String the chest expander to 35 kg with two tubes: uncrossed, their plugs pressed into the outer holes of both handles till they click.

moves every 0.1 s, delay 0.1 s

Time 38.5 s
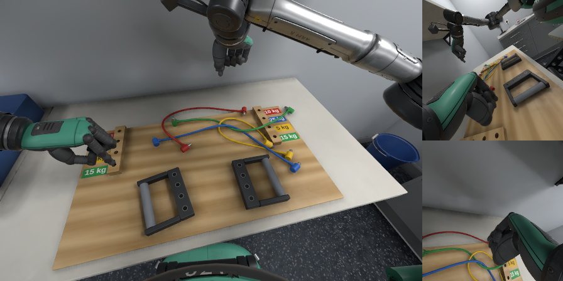C552 R511558352493599514532489594000t522545581i517548625m506543575r490540567l478539560e587534297 L447580295536593502412535468000t521456581i517452625m506456574r490460566l478461560e375526214

Lt495553535i499450498
Lt496547516i500464495
Lt498530500
hold
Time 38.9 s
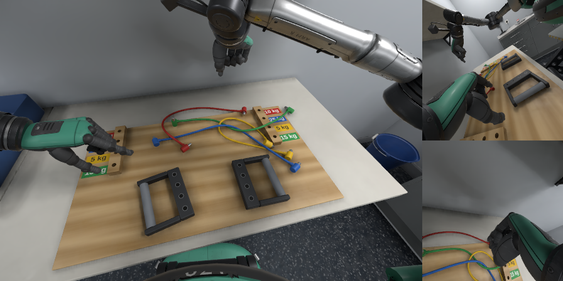C552 R511558352493599514532489594000t521544581i517548625m506543575r490540566l478539560e587534297 L447580295536593502412535468057t516501625i515401626m506456574r490460566l478461560e375526214

hold
hold
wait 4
R500501499500499500500 L501498500500501500500t500498501i501501500
R500505495501495500500 L503491502501504502500t500488502i500506502
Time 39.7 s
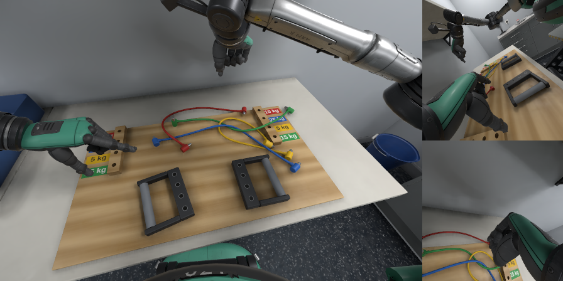C552 R511558352493599514532489594000t521544581i517548625m506543575r490540566l478539560e587534297 L447580295536593502412535468072t515512623i515394624m506456574r490460566l478462560e375526214

R500510491502489499500 L507484506501509504500t500483502i500511502
R501513488503483499500 L514485512502515506500i500515501
R501515486504478499500 L521490517503520507500t500490500i500512500
R500515486505476500500 L524496520504522508500t500491499i500509499
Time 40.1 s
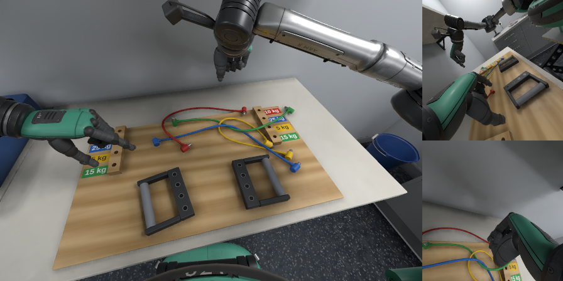C552 R511561349492599515519487597000t521544581i517548625m506543575r490540566l478539560e591536295 L449576297532595500407531478051t515497625i515407626m506456574r490460566l478462560e375530221

R500514487505475500500 L523501519505523508500t500489500i500511500
R500513488505475501500 L521504517506523508500t500489500i500512500
R501512488505475501500 L520505515506523507500t500490500i500512500
R501512488505475502500 L520506515507523506500t500498500i500503500m500500499l501499499
